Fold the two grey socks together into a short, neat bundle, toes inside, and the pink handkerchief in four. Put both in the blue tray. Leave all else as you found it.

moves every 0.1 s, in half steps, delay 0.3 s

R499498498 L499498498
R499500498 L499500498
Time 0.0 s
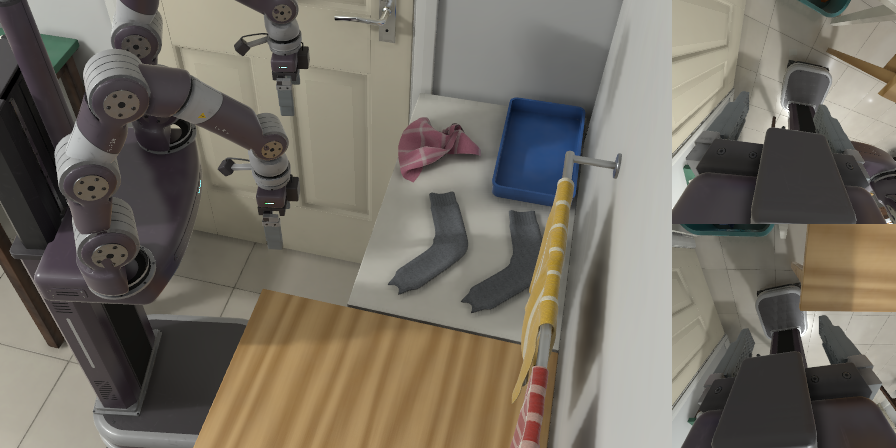C549 R462780494499600500491500400094e412679477 L467765571500600500491500400094e407674565

hold
R498500501e507492503 Le506490501
Re512484503 Le510482500
Re516482505 Le513478501
Re516482505 Le514476502
R499500498e519480506 L497500500e518472501
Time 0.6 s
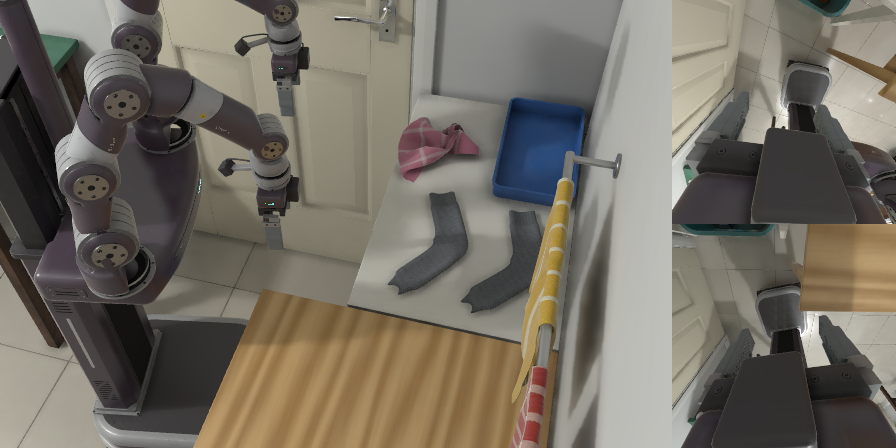C549 R462780494499600500491500400094e413677478 L467765571500600500491500400094e408672565

Re522478506 Le521470502
Re525476507 Le524468502
R497500500e526476508 Le524468502
Re526476508 L500498500e524468502
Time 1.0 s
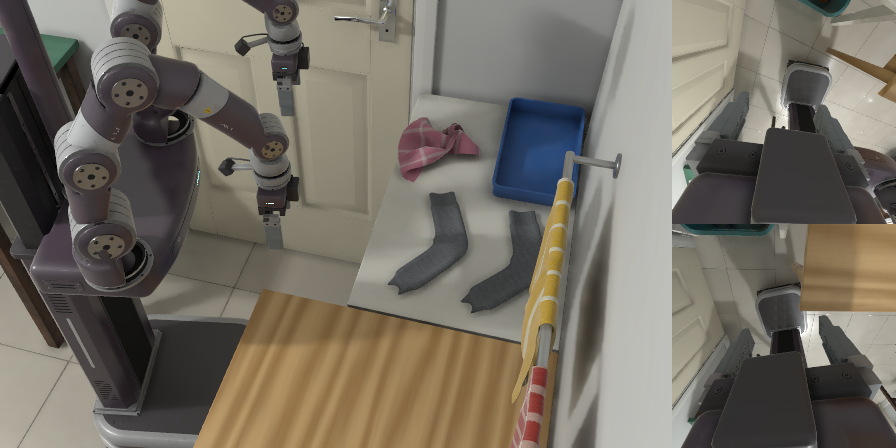C549 R462781494499600500491500400094e418672479 L467765571500600500491500400094e412666565

Re526478508 Le527472503
Re525480507 Le524472502
Re523482508 Le524474502
R500498500e522484506 Le524476502
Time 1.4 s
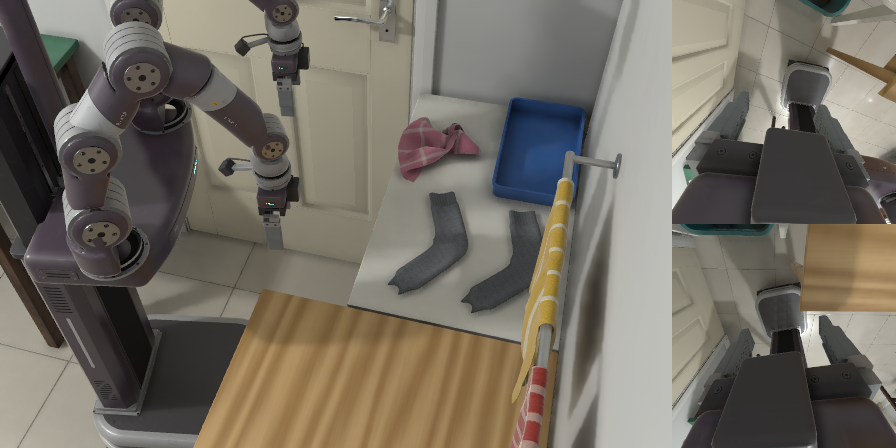C549 R462781494499600500491500400094e423667481 L467765571499600500491500400094e418659566

Re522486506 Le524476502
Re522486506 Le524478502
Re522486506 Le524478502
R497498500e519486506 Le524480502
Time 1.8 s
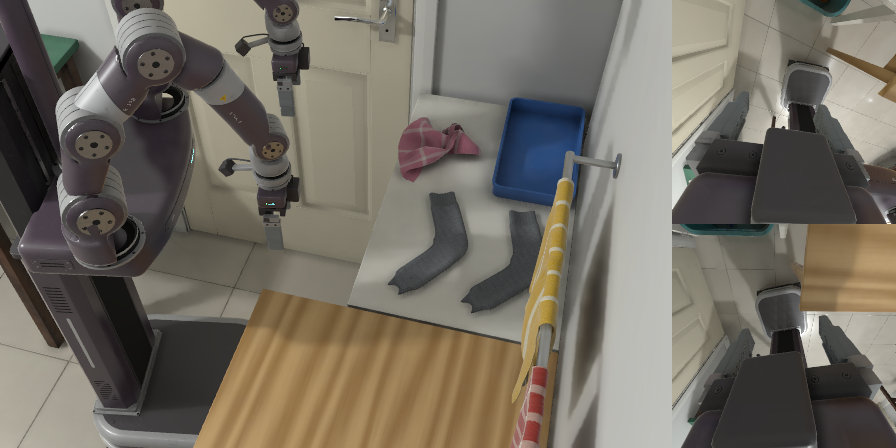C549 R462781494499600500491500400094e429664483 L467765571499600500491500400094e423654567

Re519488506 L497496500e524480502
Re519488506 Le524482502
Re519488506 Le524482502
Re515490504 Le516488501
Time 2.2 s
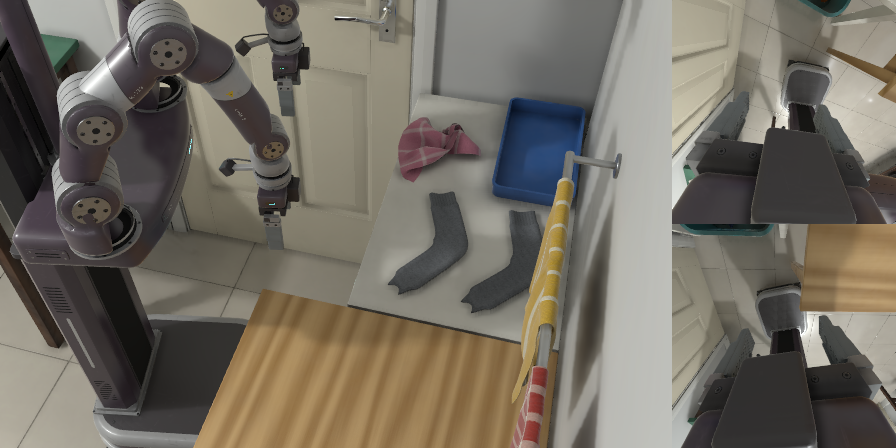C549 R462781494499600500491500400094e433661484 L467765571499600500491500400094e429650567

R497496500e506494501 Le506494501
R497496500
hold
hold
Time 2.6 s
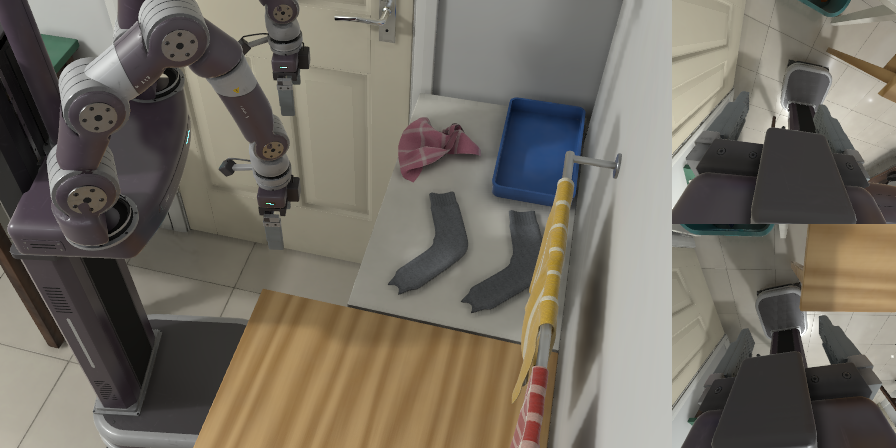C549 R462781494499600500491500400094e436659485 L467765571500600500491500400094e433647568

hold
B501501500
B505504498
B513511495
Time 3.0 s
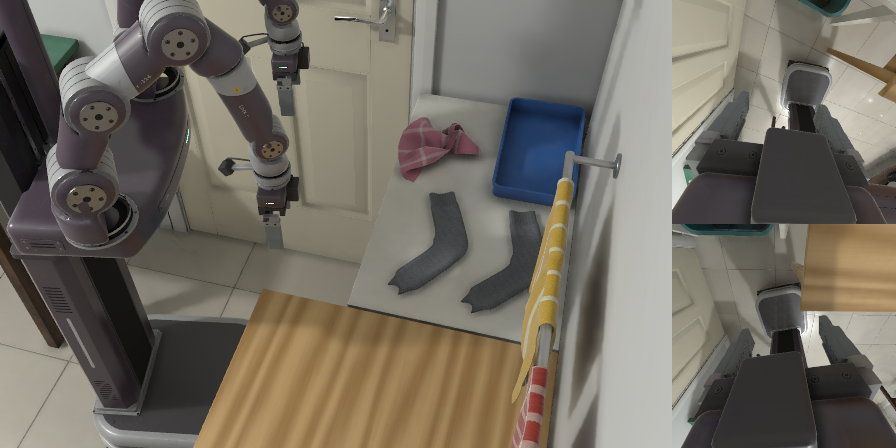C549 R462781494499600500491500400094e436659485 L467765571500600500491500400094e432647568

B522518492
B529524489
B536529486
B542534484
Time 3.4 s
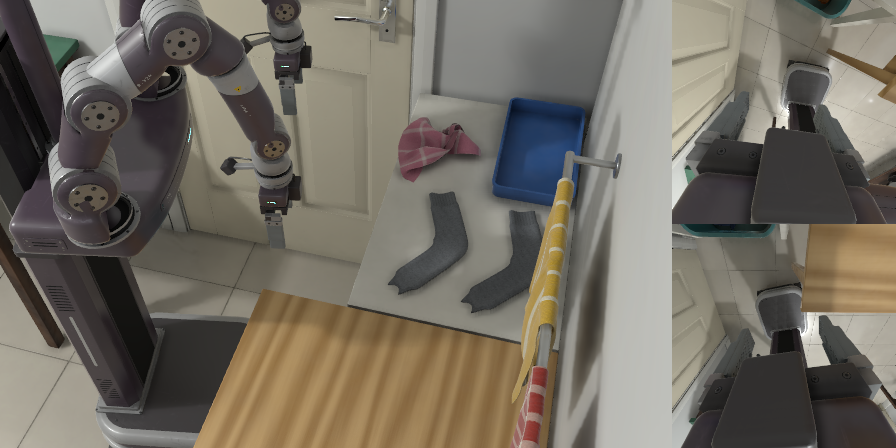C549 R465780495499600500490500400094e441659488 L471764573500600500490500400094e439647571

B546537483
B549539482
B552541481
B552541480
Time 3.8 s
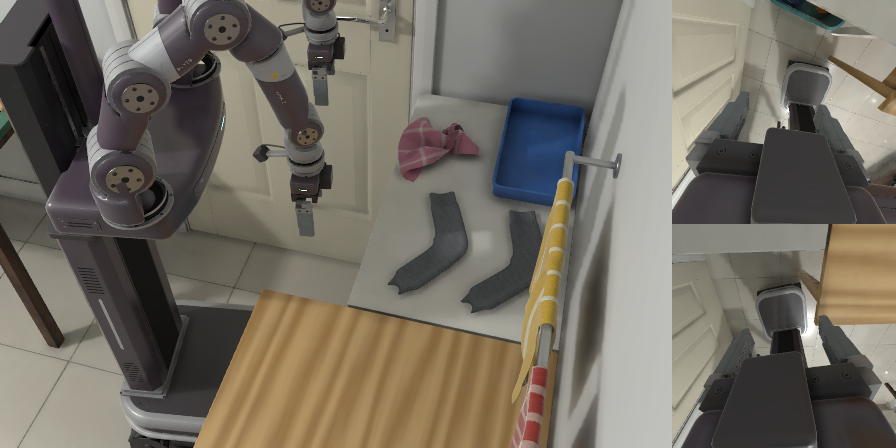C549 R482780504499600500486500401094e459659498 L492765581500600500486500401094e460647580

B551541481
B549540481
B546537483
B540532485
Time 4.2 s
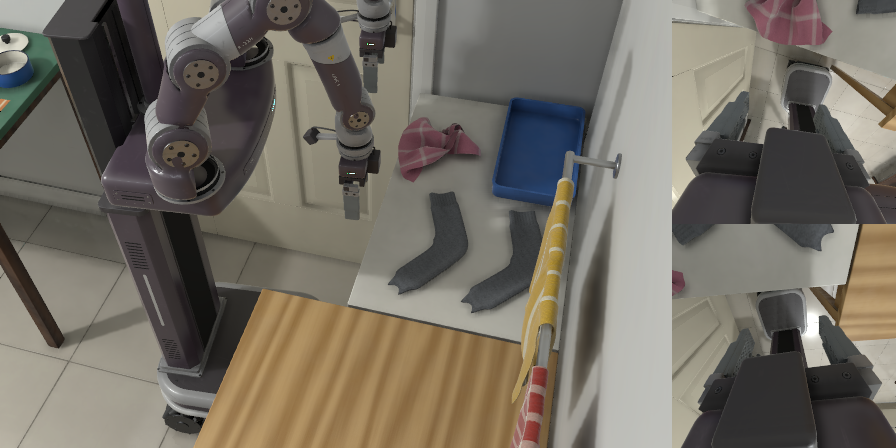C549 R506781513499600500480500402094e482659509 L520765590500600500480500402094e488647591

B534527487
B527522489
B519516493
B512510496
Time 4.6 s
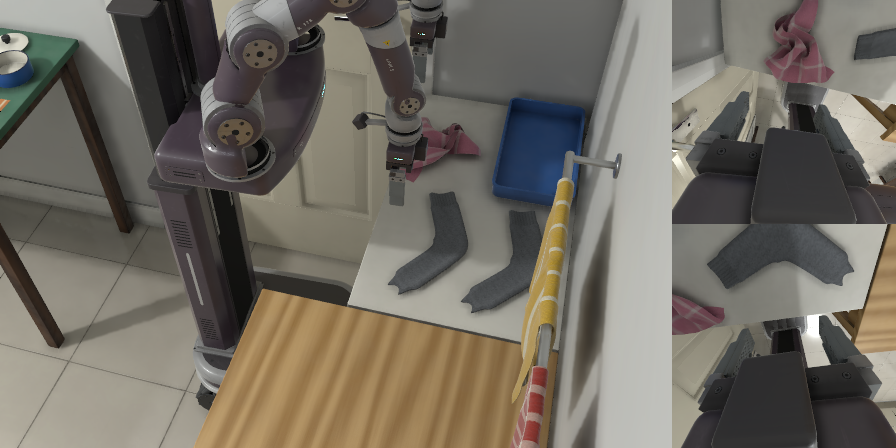C549 R526781521499600500475499403094e501659517 L544765596499600500475500403094e511647599

hold
hold
hold
hold
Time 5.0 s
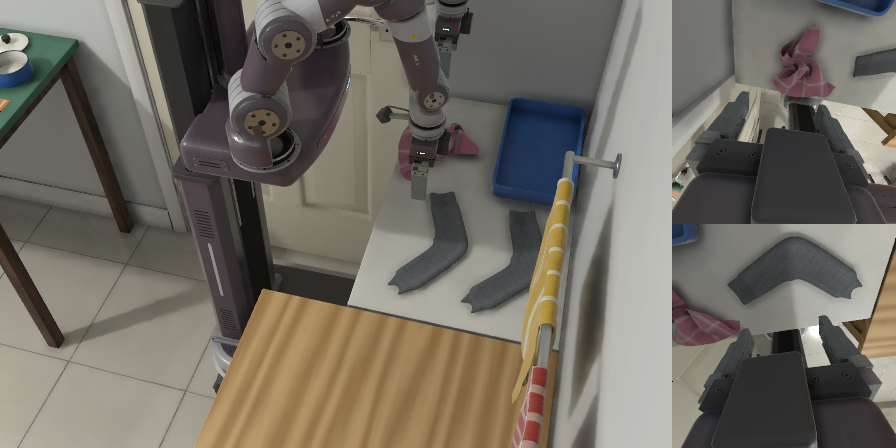C549 R534781523499600500473499404094e507659519 L554765598499600500473500404094e518647601

hold
hold
hold
hold
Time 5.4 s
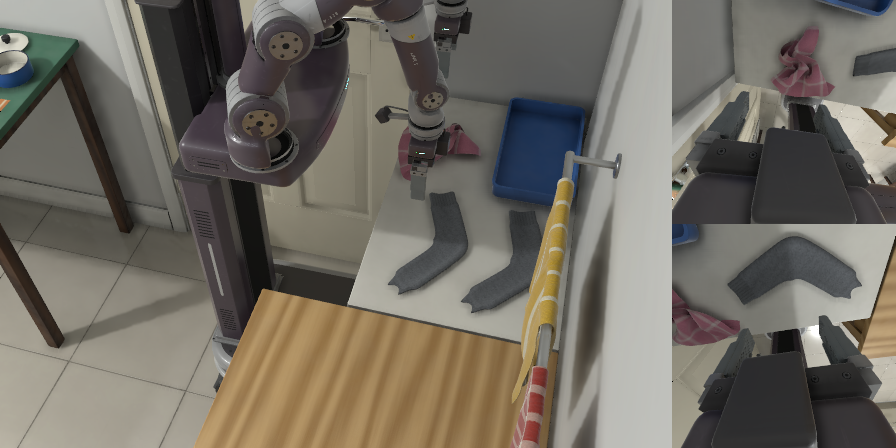C549 R534780523499600500473500404094e507659519 L553765598500600500473500404094e518647601

R508504480500492500500 L510510473499514498500
R521512458500482500494 L526524444499528498494
R534520441500474500500 L542534418500540497500
R538522430499468498490 L550540402499548496490
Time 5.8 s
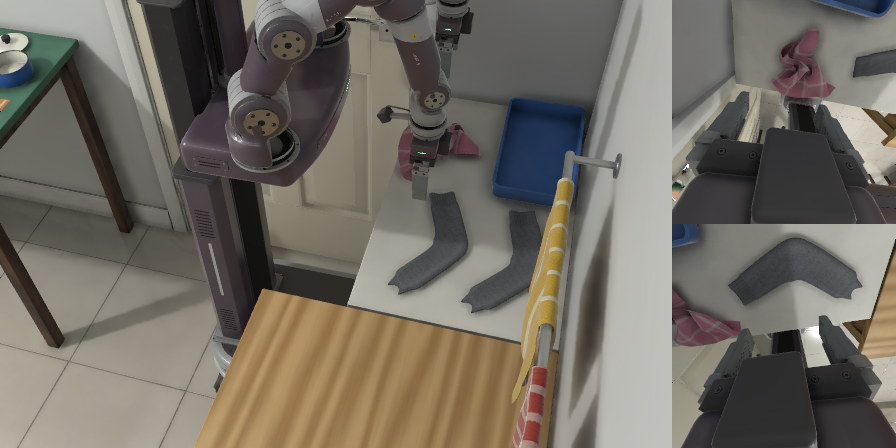C549 R535781521499600500476500403094e508660518 L554766596500600500469500405094e520648600

R541524423499466498500 L551544394496552495500
R539522425499466498490 L548544393494554495490
R540522426499466498500 L548544393494554495500
R541524431499468498491 L548544396495552496491
